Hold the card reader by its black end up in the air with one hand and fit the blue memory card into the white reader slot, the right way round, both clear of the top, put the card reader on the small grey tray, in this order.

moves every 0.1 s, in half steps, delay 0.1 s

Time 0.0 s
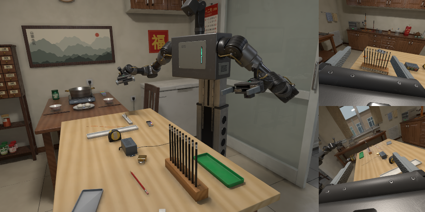C516 R438553618523507403404516478110e481546715 L575546455420507441442515580110e676565533

hold
B499500497
B498500490
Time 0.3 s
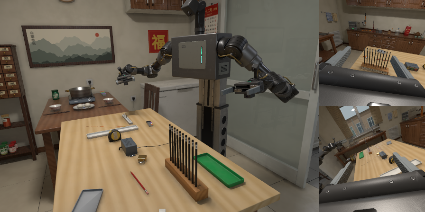C516 R438553618523507403404516478110e481546715 L575546455420507441442515580110e676565533

B495500479
B493500468
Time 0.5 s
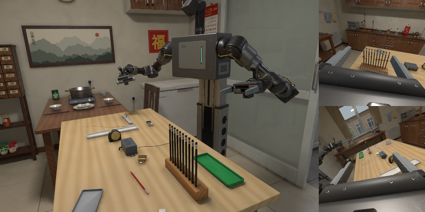C516 R438553620521507403403516480110e483546716 L572546455419507442443515581110e676565532

R503500504 L500498502 B491500458
L498498502 B489501449
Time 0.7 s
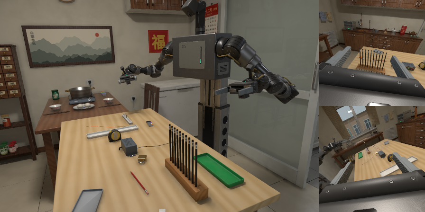C516 R440553628516507402402516485110e489546721 L566546457416507446448515584110e673565529

R500500502 B486501440
B485501434
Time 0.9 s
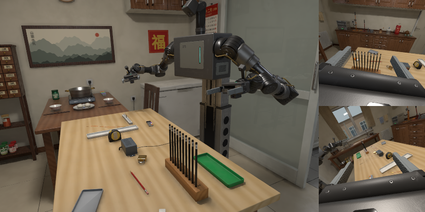C516 R445553641508507401402516493110e500546729 L556546460412507453455515588110e669565523

L500500500 B484501428
R502498502 B483501423
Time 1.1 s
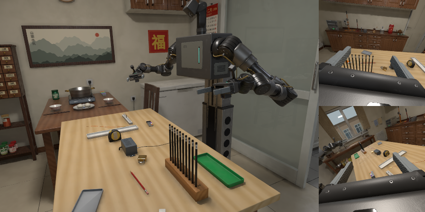C516 R452553657498507400401516503110e514546737 L544546465408507463464515592110e663565516

B482501421
B482501419
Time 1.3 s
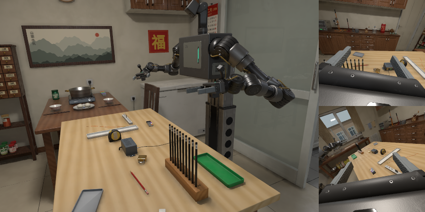C516 R462553673487507401402516514110e533546746 L530546472404507474475515596110e655565509

R502500500 B482501419
B482502419
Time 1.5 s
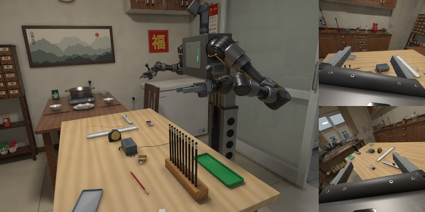C516 R474553688475507403405516526110e553546752 L518546480401507485486515598110e646565503

L500500500 B482502421
B484501427
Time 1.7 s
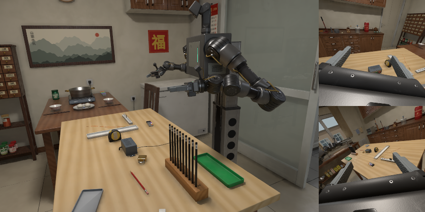C516 R488553703463507407409516537110e574546756 L506546491400507497498515599110e636565497

B485501433
B486501439
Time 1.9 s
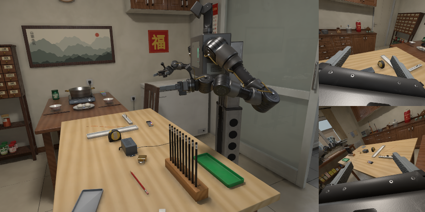C516 R502553714454507412413516547110e594546758 L498546501401507508509515598110e627565493

L500502498 B488501446
L502500498 B490501455
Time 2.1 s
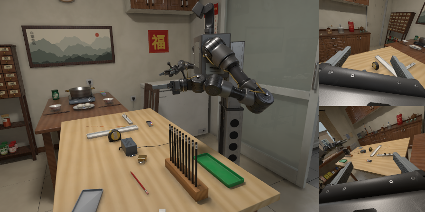C516 R514553721446507416418516554110e611546757 L491546510402507517517515597110e619565491

R498500498 B492501464
L500500498 B494501475
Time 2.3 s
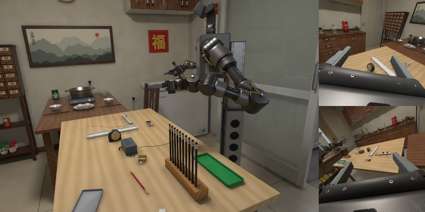C516 R523553726441507420421516560110e623546756 L487546517403507523524515596110e613565490

B497500486
R496500499 L499502496
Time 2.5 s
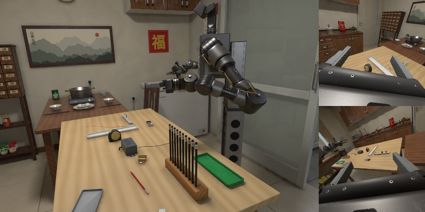C516 R528553729438507422423516562110e630546755 L485546520404507526527515595110e609565489

R496500499
hold
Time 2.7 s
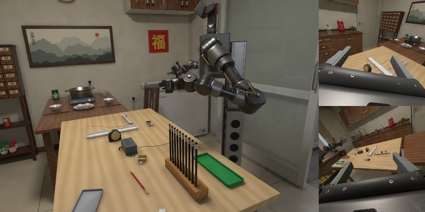C516 R528553729438507422423516562110e632546754 L485546520404507526527515595110e608565489

hold
hold
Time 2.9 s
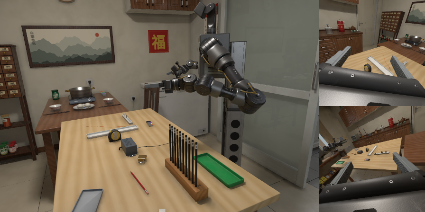C516 R528553729438507422423516562110e631546754 L484546520404507526527515595110e609565489

R493506481504496499462 L499502504502500500461
R482516458508490499500 L495508509506502497500
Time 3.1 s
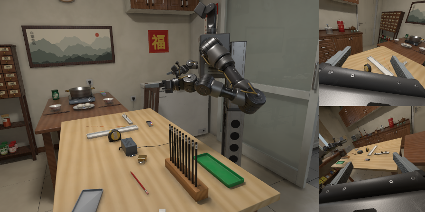C516 R528553729438507422423516562110e631546754 L485546520404507526527515595110e609565489

R470526430514486500500 L492512515507502495500
R463532412516482500500 L489516520509502495500
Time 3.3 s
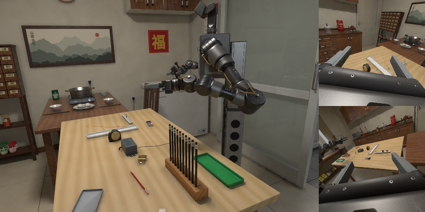C516 R525555723441510420421514559097e629546755 L484547522404507527528512595102e608565489

R462536402518480499500 L489516522511504494500
R462536402520478499500 L491518521511504492500
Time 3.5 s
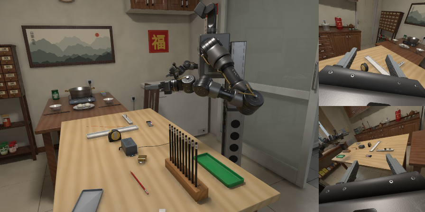C516 R521558714447515417417511555072e624546757 L483548524404508528529509595073e607566489

R462538402520478499500e413512514 L491516521511504492500
R460536405518480499500e406524505 L489516522511502492500
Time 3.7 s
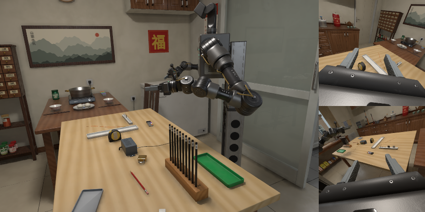C516 R517562704454521414413507549072e617546760 L482550526405510530530504595071e605567489

R460538401518478501500e398534494 L489518524511502494500
R460538403520478501500e393538485 L489518524509504495500
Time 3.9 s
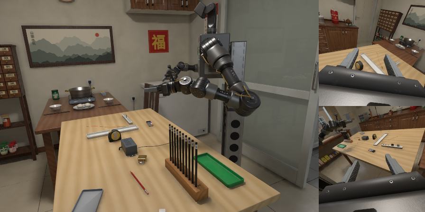C516 R513566694460526412410505542072e607549760 L481552528405511531531499595071e603568490

R460536403520478499500e385542472 L491516523511504492500
R460536403520480499500e382542462 L491516523511504492500
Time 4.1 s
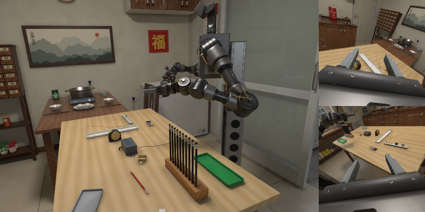C516 R509570684467532411406502535072e597552759 L480553531406511532532496595071e602570491

R460536403520480499500e380538454 L491516523511504492500
R460538403520478499500e379532446 L489516524511504494500
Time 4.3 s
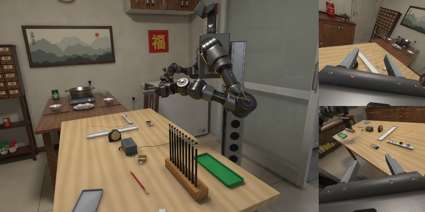C516 R505574674473538411404500529072e585557755 L479555533407513534533491594071e600570491

R460536405520478499500e378522441 L490514526511504494500
R460536407520478499500e383502446 L492516525509504493500
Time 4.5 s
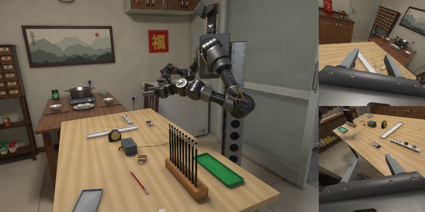C516 R501577664481544412402498521072e573561750 L478557536408513536534486593071e598571491

R460536405520478501500e382484450 L492516527509504493500
R460536407520480501500e387478445 L492514527511504492500
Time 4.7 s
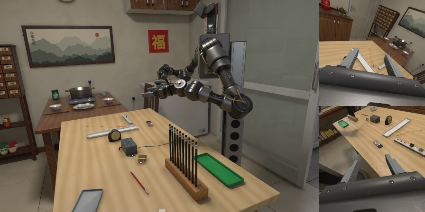C516 R497581655488550414401498513072e561561744 L477558538408514537535483592071e596573492

R460536407520480499500e388474435 L492514529511504492500
R460536407520480499500e390470425 L492514529509506493500
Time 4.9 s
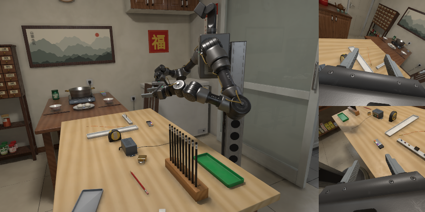C516 R493585645494555417400497505072e549559739 L476560541409515539536478591071e594574493

R461536409520480499500e396462420 L492514529509506493500
R463538408518478501500e400458411 L492514531509504493500
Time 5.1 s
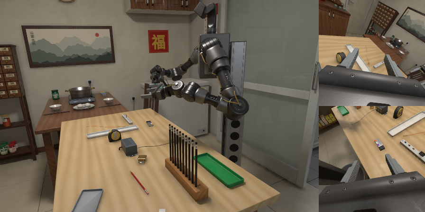C516 R489589636500561421400497498072e538556731 L475561544410516542537474589071e592575493

R461544411518480501500 L493514533509504493500
R462552415518482501500 L493512533509504493500
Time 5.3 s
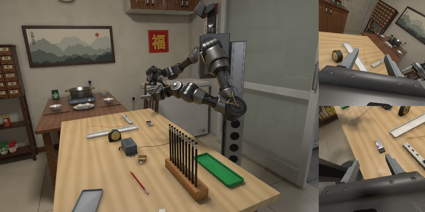C516 R485593626506566425401497490072e527552722 L474563547411517543537470588071e590576494

R466562418518482499500e433468386 L495512533511506490500
R469568428516484500500e444466389 L495512533509506491500
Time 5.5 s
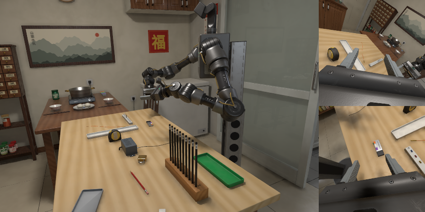C516 R481599618511570430401498483072e519549711 L473564551413518545538466586071e588577495

R473566441512488500500e461474398 L496510529507506493500
R480554458508490501500 L497508525505504495500
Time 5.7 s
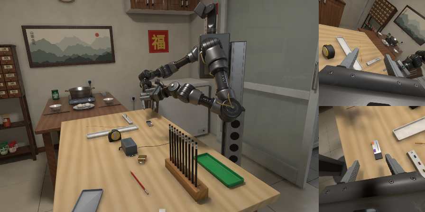C516 R478606610515574434403500477072e513545699 L473565554414519548538462584071e585578495

R488540471506494501500 L499504518504502497500
R491526481504496501500 L500502512504502497500
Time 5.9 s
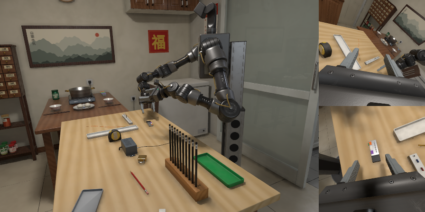C516 R476611606517575437404500474072e511544690 L473566556415520549539460583071e584578496

R495514491 L499500506
hold
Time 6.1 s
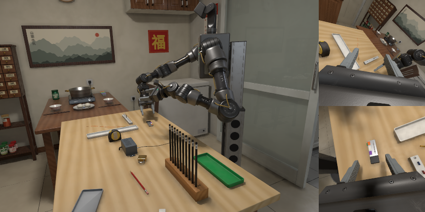C516 R475613605518576438404500473072e510543684 L472566557415520550539459582071e583579497

hold
hold
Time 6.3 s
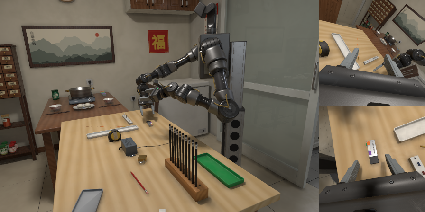C516 R475614605518576438404500473072e510543683 L472566557416520550539459582071e583579497

hold
hold
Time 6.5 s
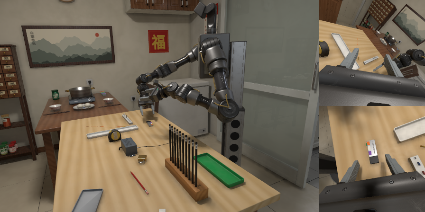C516 R475614605518576438404500473072e510543684 L472566558416520550539459582071e583579497

R501516496500500500480
R503532490
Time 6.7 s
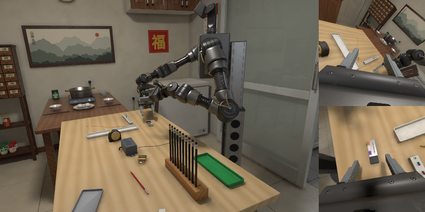C516 R475614605518576438404500473072e510543684 L472566557416520550539459582071e583579497

R504544485e502506473
R502544486502500502500e500502474
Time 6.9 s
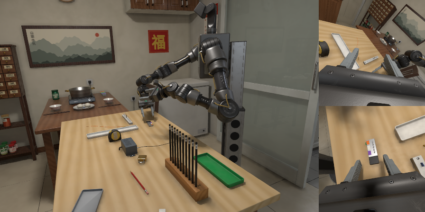C516 R476618603518576438404500473053e510544681 L472566558416520550539459582071e583579497

R501538490e501502476
R501528492e503504479
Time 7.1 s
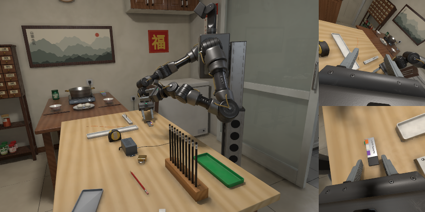C516 R476622602517577438404500473052e510544679 L472566557416520550539459582071e583579497

R501518496e502502488
R502514498e501500492
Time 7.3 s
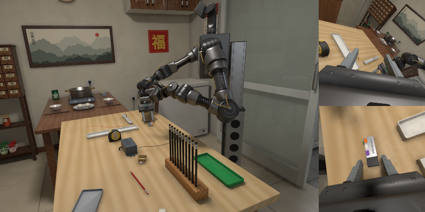C516 R476625601517577438404500473052e510544676 L472566557416520550539459582071e583579497

hold
hold
